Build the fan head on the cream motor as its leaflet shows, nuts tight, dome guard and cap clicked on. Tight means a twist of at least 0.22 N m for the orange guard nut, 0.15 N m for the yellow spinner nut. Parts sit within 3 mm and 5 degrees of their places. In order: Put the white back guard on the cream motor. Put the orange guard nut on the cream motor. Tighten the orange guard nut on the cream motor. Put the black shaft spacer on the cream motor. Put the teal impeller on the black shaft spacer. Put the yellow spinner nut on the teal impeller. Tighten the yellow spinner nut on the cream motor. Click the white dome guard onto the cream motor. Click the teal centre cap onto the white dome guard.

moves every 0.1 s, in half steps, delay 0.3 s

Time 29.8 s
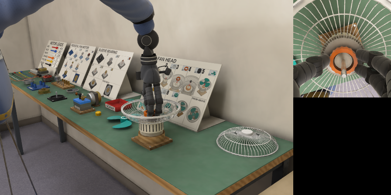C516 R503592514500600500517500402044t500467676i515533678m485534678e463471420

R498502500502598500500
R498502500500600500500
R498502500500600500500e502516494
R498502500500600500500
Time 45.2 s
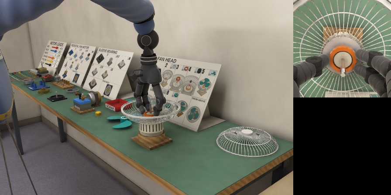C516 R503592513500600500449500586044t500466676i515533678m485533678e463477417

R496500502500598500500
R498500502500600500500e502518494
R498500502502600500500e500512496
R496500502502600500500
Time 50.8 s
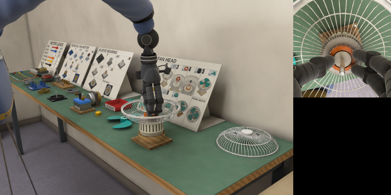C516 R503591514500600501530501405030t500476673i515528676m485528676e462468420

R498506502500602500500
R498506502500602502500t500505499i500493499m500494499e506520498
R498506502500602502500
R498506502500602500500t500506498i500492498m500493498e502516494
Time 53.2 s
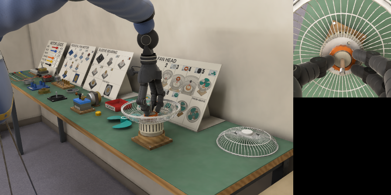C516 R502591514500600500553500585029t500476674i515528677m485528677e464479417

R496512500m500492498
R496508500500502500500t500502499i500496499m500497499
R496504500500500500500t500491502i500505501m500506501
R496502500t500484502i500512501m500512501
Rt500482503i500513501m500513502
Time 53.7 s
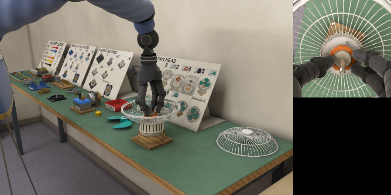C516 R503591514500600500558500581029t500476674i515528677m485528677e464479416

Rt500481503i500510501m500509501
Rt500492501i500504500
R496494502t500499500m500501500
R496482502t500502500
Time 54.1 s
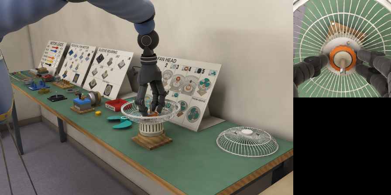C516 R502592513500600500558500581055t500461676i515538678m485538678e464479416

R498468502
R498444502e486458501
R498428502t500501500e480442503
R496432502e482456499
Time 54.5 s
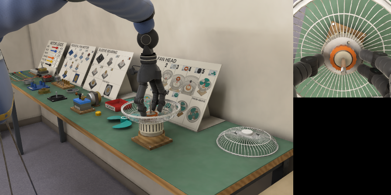C516 R502590513500600500558500581060t500457677i515540678m485540678e463479416

R496452502
R498476500
hold
hold
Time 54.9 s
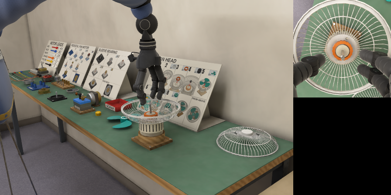C516 R502577513500600500558499581059t500458677i515540678m485540678e460470416

R498496502
hold
Rt500493502i500507502m500507502
Rt500477505i500522504m500523504
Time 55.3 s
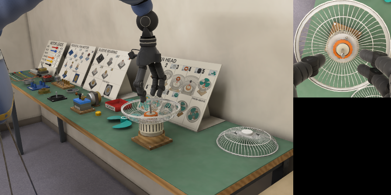C516 R502576513500600500558500581059t500458677i515540678m485540678e459468416

Rt500460502i500540502m500540502
Rt500461498i500540498m500540498
Rt500470495m500527496
Rt500487497i500515497m500514497
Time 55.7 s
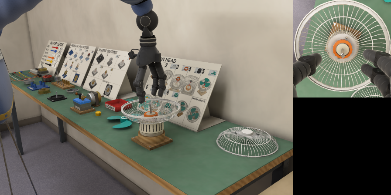C516 R502576513500600500558500581087t500444681i515554681m485554682e459468416

Rt500494498m500506498
hold
R496496504t500503500i500496500m500497500
R489486514t500512500i500487500m500488500e498480510
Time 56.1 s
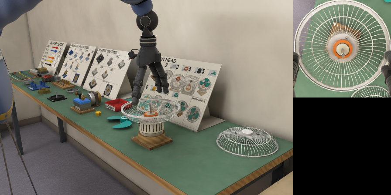C516 R502576513500600500558500581152t500409677i515589678m485589679e459468416

R479476527t500512500m500488500e495460522
R464476550t500510499i500490499m500490499e503460534
R453482568t500507499i500490499m500490499e514474543
R453490578t500506500i500489500m500489500e524480553
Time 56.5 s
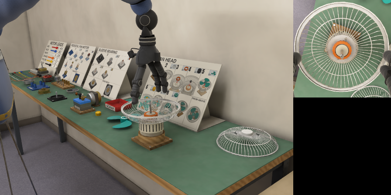C516 R502575514500600500559500581149t500413677i515585679m485585679e459467417

R454496582500500500500t500506500i500488500m500488500e527484559
R456500586t500507500i500488500m500487500e529486565
R456502586500500500500t500507500i500488500m500488500e529490569
R458500588t500508500i500488500m500488500e529490573
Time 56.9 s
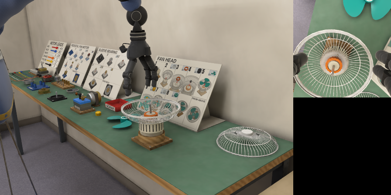C516 R493572529500600500558500581120t500426677i515569678m485569678e461458427

R460504588500500500500t500508500i500488500m500488500e529494575
R464506591t500509500i500488497m500488496e527494579
R468510589500500498500t500509500i500488492m500488491e527500581
R470510591t500510500i500487485m500487484e524500585
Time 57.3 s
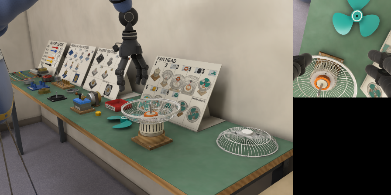C516 R484572547501600499559501581097t500435677i515555678m485554678e467454443

R472510591t500510500i500488485m500488486e522502587
R474512593t500511495i500489490m500489491e520504589
R478514591500500498500t500512489i500490496m500490497e518508589
R482516591t500512485i500494499m500494499e516512591
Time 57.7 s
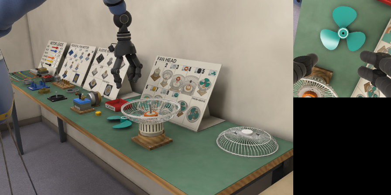C516 R478575566502600498559501581069t500446677i515537667m485537666e473452463

R486518591t500512487i500494500m500495500e514514591
R490518592t500510492i500495500m500495500e510516591
R492522590500500498500t500507496i500495500m500495500e508520590
R496526590t500506499e506524590
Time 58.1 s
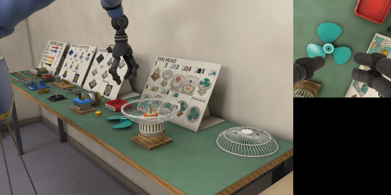C516 R474579585502600497559501581043t500462664i515527660m485527660e476453483

R500528590t500505500e504526590
R508532586
R514536583t500504499i500498499m500498499
R521544577500500496500t500503500i500499500m500501500
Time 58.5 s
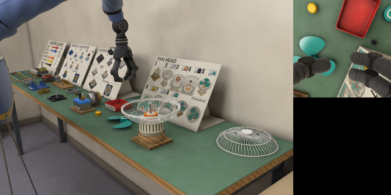C516 R473584604502600497559501581028t500471658i515522660m485522660e477456504

R527552567t500503499i500498499m500498499e509558568
R536560550t500506498i500495498m500495498
R541564532t500501500i500501500m500501500
R536558512m500502501
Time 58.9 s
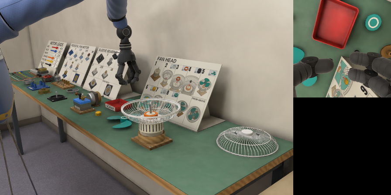C516 R477593621503600496559501581023t500476658i515521660m485521660e477463522

R530546499
R520532491
R512518493
R504508496
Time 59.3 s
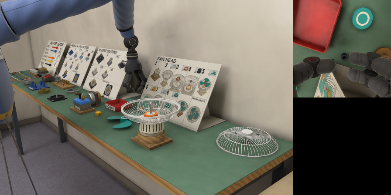C516 R484606627503600496559501581020t500478658i515520660m485521660e480474531

R500502498
hold
hold
hold
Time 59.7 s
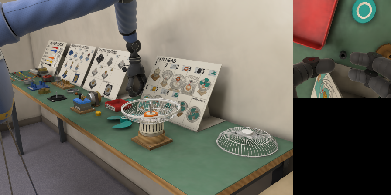C516 R487610626504600497559501581022t500477658i515521660m485521660e481478530

hold
hold
hold
Re498498506
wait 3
R502522498
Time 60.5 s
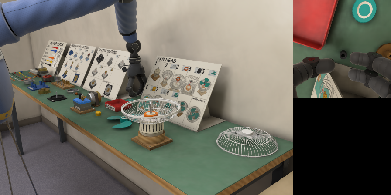C516 R487610626504600497559500581022t500477658i515521660m485521660e481477530

R504544496
R504556496
R504548498t500505500i500496500m500496500
R500538498m500495500e504526510
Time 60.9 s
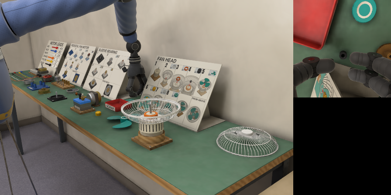C516 R487611626504600497559500581022t500477658i515521660m485521660e481478530

R498524498t500505500i500495500m500495500
R498510500t500503500i500495500m500495500
Rt500503500i500495500m500495500
Rt500503500i500495500m500495500
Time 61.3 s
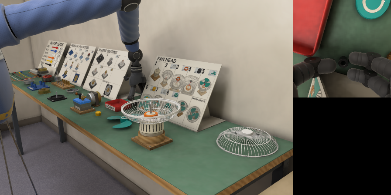C516 R489622625504600496559501581016t500480658i515519660m485519660e483485531

Rt500503500i500495500m500495500
Rt500499500i500500499m500499500
Rt500501498i500500499m500499498
R496500500t500502498i500500499m500499498
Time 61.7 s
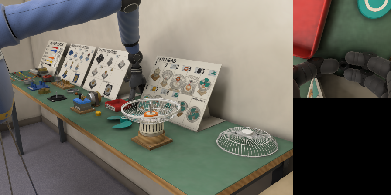C516 R489624625504600497559500581007t500484659i515514660m485514660e483486531

Rt500504499i500498500m500497499
Rt500503499
hold
R498494502i500498499
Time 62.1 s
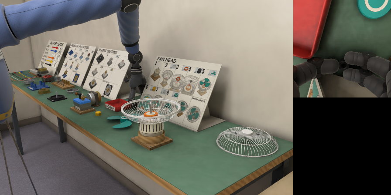C516 R489624625504600497559500581006t500484658i515513659m485513660e483486531

R498484502
R496470502i500497499
R494456504
R494452506
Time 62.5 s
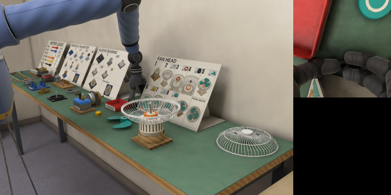C516 R488624625504600497559500581005t500485658i515513660m485512660e483486531

R494456506
R496470504498500500500
R498484502
Re498498506
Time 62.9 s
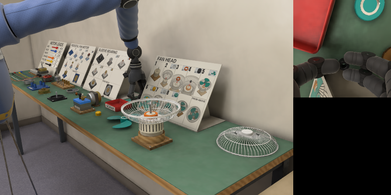C516 R488616625504600497559500581005t500485658i515512660m485512660e482482530

hold
hold
R490484506
R482468509
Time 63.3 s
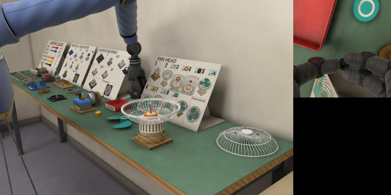C516 R488613626504600496559501581005t500485658i515512660m485512660e481479530

R472448505
R466436497e491462488
R467432477e493456468
R472432457e496454450
